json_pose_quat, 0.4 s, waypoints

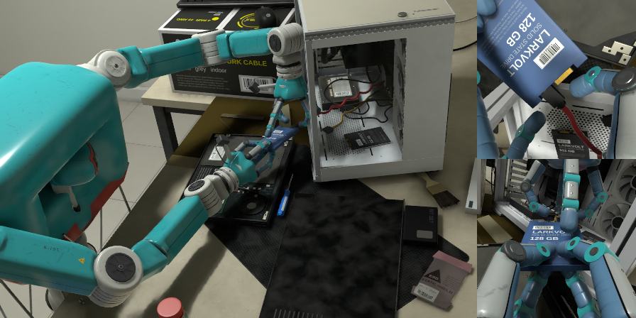R 435 317 101, 39 92 6, 81 -31 -49, 7, tips 0 -10 122, 10 0 122, 0 10 122, -10 0 122. L 478 404 113, 7 -20 -98, -91 39 -14, 36, tips 0 25 111, 91 0 113, 0 -24 111, -92 0 112. Camera 906 -751 936, -37 72 -59, 92 36 -14
{"right": {"position": [0.435, 0.317, 0.101], "rotation": [0.542, -0.650, -0.221, -0.485], "gripper": 0.007, "thumb": [0.000, -0.010, 0.122], "index": [0.010, 0.000, 0.122], "middle": [0.000, 0.010, 0.122], "ring": [-0.010, 0.000, 0.122]}, "left": {"position": [0.478, 0.404, 0.113], "rotation": [0.028, 0.544, -0.832, 0.103], "gripper": 0.036, "thumb": [0.000, 0.025, 0.111], "index": [0.091, 0.000, 0.113], "middle": [0.000, -0.024, 0.111], "ring": [-0.092, 0.000, 0.112]}}

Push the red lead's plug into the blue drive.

{"right": {"position": [0.435, 0.316, 0.102], "rotation": [0.543, -0.649, -0.221, -0.486], "gripper": 0.000, "thumb": [0.000, 0.006, 0.112], "index": [-0.022, 0.003, 0.093], "middle": [0.000, -0.021, 0.095], "ring": [0.018, 0.003, 0.100]}, "left": {"position": [0.470, 0.417, 0.137], "thumb": [0.000, 0.025, 0.112], "index": [0.096, 0.000, 0.109], "middle": [0.000, -0.025, 0.111], "ring": [-0.093, 0.000, 0.111]}}
